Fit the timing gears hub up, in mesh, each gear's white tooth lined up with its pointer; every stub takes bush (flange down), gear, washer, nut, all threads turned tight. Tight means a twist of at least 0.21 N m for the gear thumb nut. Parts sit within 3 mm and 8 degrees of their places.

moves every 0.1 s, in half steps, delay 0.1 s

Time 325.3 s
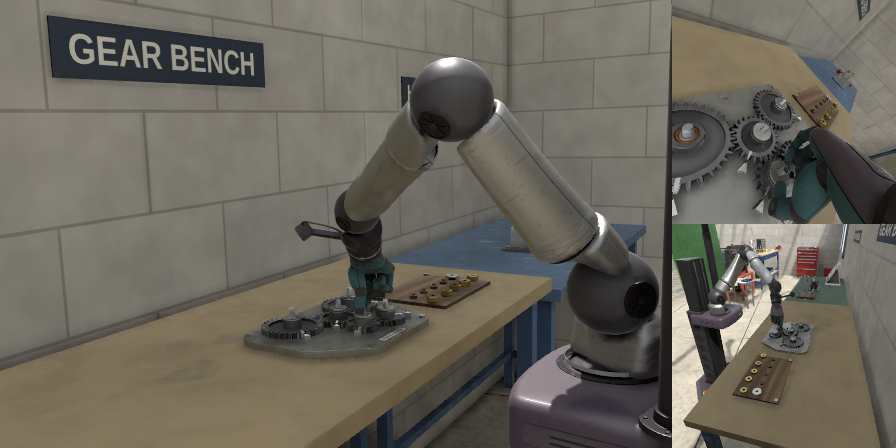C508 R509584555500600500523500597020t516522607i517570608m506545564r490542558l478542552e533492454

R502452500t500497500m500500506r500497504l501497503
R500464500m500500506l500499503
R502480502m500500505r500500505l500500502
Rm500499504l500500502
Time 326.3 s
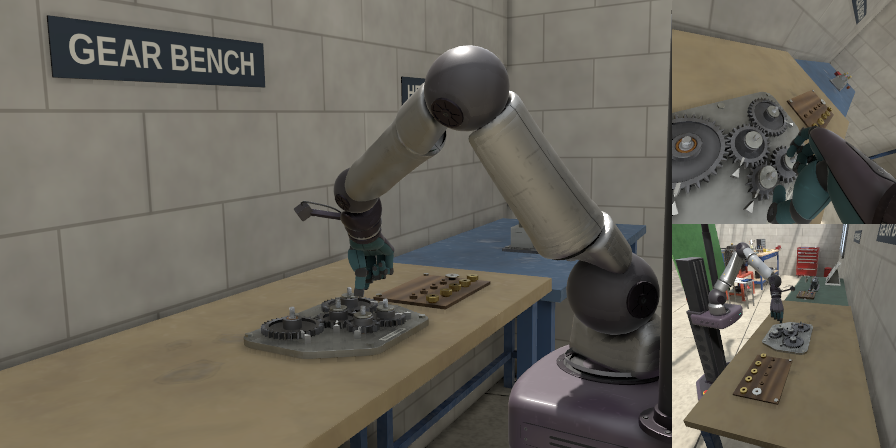C508 R509576555500600500523500597027t516518607i516576608m506543574r490540566l478540559e537489453

Rt502486515i502518516m499510532
Rt499476514i504525512m499538546
Rt498477508i507519505m501559536
Rt499486502i503506501m501544516
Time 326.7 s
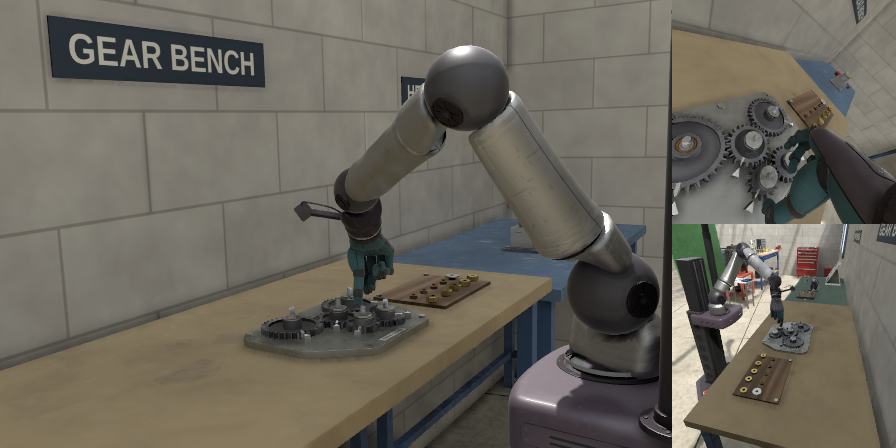C508 R509576555500600500523500597070t516498623i519601625m505567618r490540566l479540559e537489453

Rt499493499i503503499m501527501
hold
Rm500506500
Ri501503499
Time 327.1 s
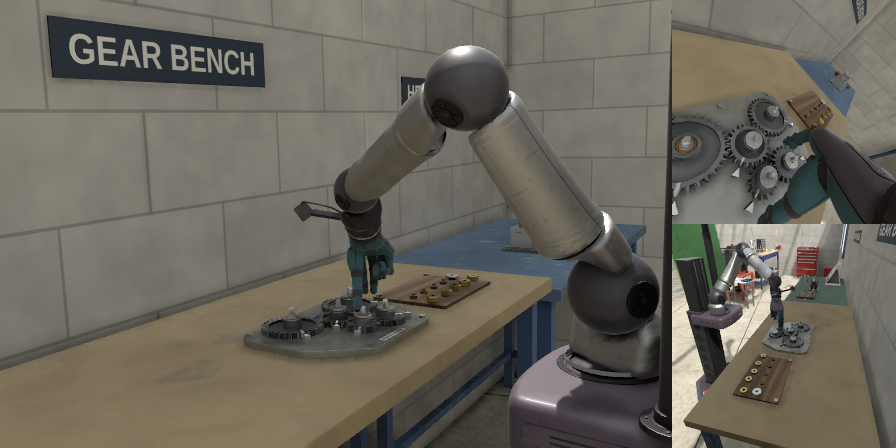C508 R509576555500600500523500597096t515488623i523602625m506605625r490540566l479540559e537489453

hold
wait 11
R510490513t500512502i500493501m500493500
R520482532t500517502i500488501m500488500
R540484564500498500500t500515501m500489500
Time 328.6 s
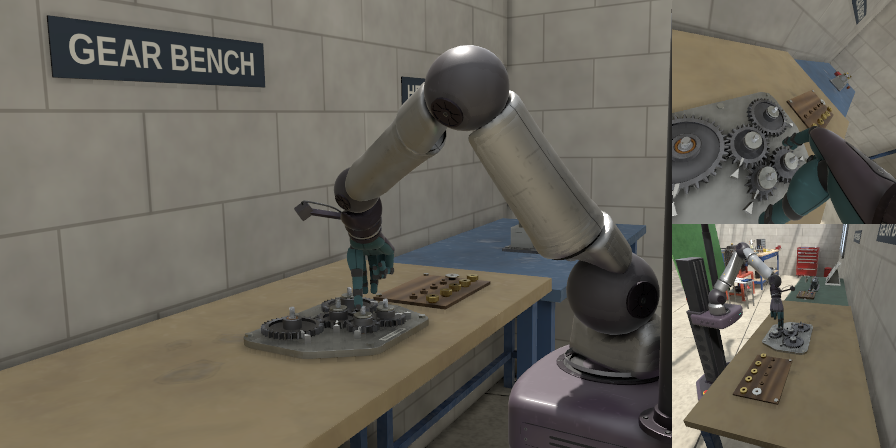C508 R510576556500600500523500597091t515495624i523598627m506602626r490540566l479540559e538489453

R555492592500496500500t500510500m500489500
R568500613500494500500t500510500i501494499m500488500
R573504624502492502500t500512500i500491500m500488500
R576506626502492502500i500491500m500488500
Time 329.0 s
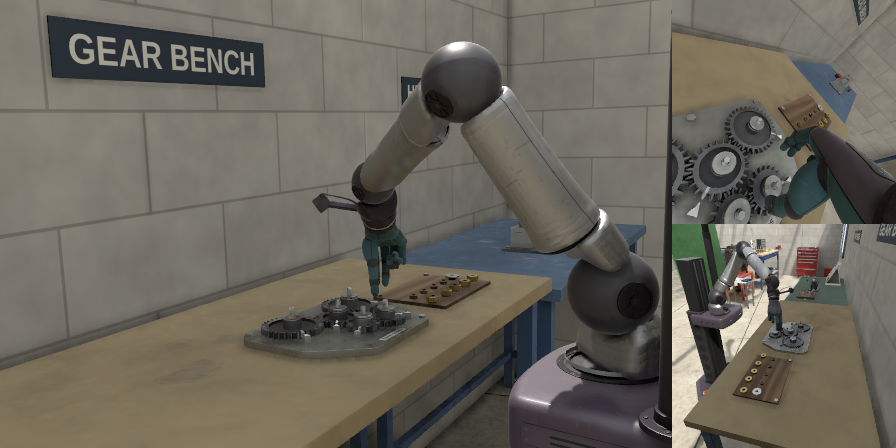C508 R518574571500600500521500598062t515511625i524588626m506586626r490540566l479540559e538486464

R576506628502492502500t500502500i500490500m500495500
R576508626500492500500t500502500i500497500m500495500
R576508628500492500500i500495500
R576508626500492500500t500503499i500498499m500497499r500500499
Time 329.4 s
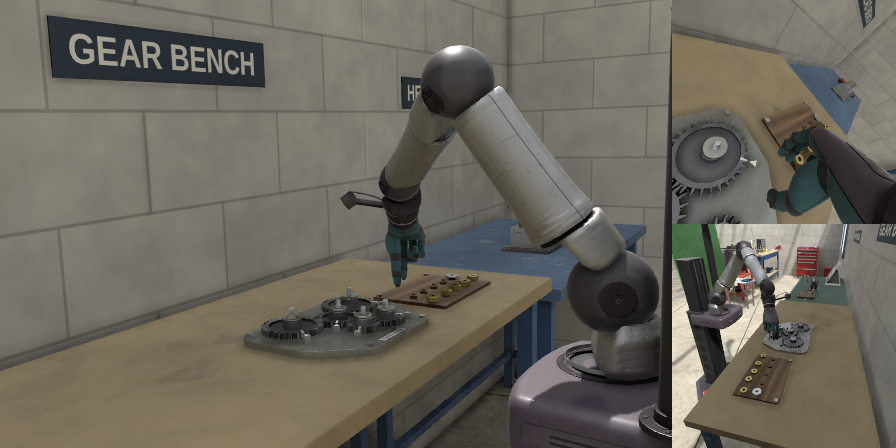C508 R530576592500600500516500599047t515517625i524579626m506577626r490540566l479540559e541485484

R576508626502492502500t500500499r500501500
R576508626502492502500t500500499i500499500r500500501
R578508626502492502500t500499500m500501500
R578508626502492500500
